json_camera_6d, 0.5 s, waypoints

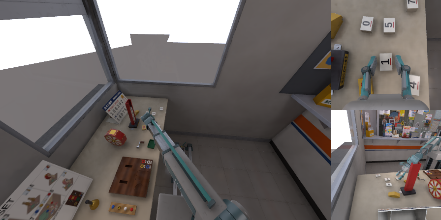R -140 102 1069, 1 17 98, 100 1 -1, 48. Camera 1597, 0 -73 -68
{"arm": {"position": [-0.140, 0.102, 1.069], "rotation": [0.013, -0.985, 0.174, 1.000, 0.011, -0.009], "gripper": 0.048}}

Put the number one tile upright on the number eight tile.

{"arm": {"position": [-0.140, 0.114, 1.080], "rotation": [0.012, -0.985, 0.175, 1.000, 0.011, -0.009], "gripper": 0.048}}
